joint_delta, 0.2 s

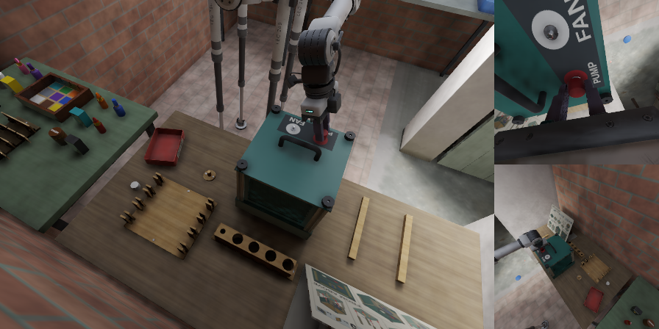R joints -100 103 89 100 98 86 96, 588 461 263, 5 36 -93, -99 13 0, 27. Torso joints 670. Base. Camera 1061 455 748, -50 -22 -84, -44 90 3

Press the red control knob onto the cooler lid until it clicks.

R500496505502505496498488
